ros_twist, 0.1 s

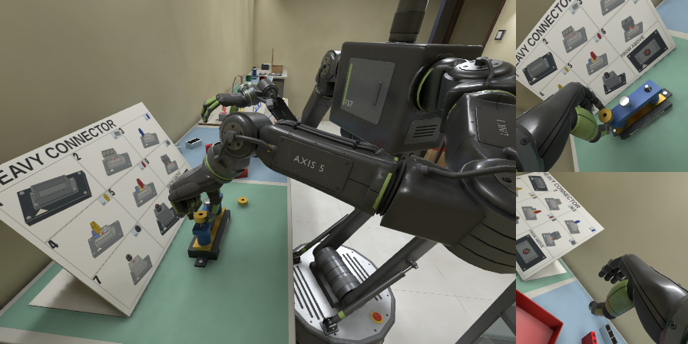R 472 -261 164, 59 -5 -81, 81 14 58, 51, tips 15 14 124, 21 80 126, 4 80 125, -12 81 122, -27 83 110. L 558 151 108, 1 -1 -100, -87 49 -1, 12, tips 15 -28 124, 15 -66 125, 7 -44 63, -10 -42 57, -22 -42 51. Base. Camera 552 530 427, -26 -82 -51, -96 28 2

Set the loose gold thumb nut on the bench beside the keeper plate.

right_twist: {linear: {x: 0.000, y: 0.000, z: 0.000}, angular: {x: 0.00, y: 0.00, z: 0.00}}
right_gripper: {position: 0.052}
right_thumb: {thumb_x: 0.000, thumb_y: 0.000, thumb_z: 0.000}
right_index: {index_x: 0.000, index_y: 0.000, index_z: 0.000}
right_middle: {middle_x: 0.000, middle_y: 0.000, middle_z: 0.000}
right_ring: {ring_x: 0.000, ring_y: 0.000, ring_z: 0.000}
right_little: {little_x: 0.000, little_y: 0.000, little_z: 0.000}
left_twist: {linear: {x: 0.000, y: -0.001, z: 0.033}, angular: {x: 0.00, y: 0.01, z: 0.35}}
left_gripper: {position: 0.000}
left_thumb: {thumb_x: 0.005, thumb_y: -0.013, thumb_z: -0.008}
left_index: {index_x: 0.000, index_y: 0.000, index_z: 0.000}
left_middle: {middle_x: 0.000, middle_y: -0.009, middle_z: -0.006}
left_ring: {ring_x: 0.000, ring_y: 0.000, ring_z: 0.000}
left_little: {little_x: 0.000, little_y: 0.000, little_z: 0.000}
cmd_vel: {linear: {x: 0.000, y: 0.000}, angular: {z: 0.00}}
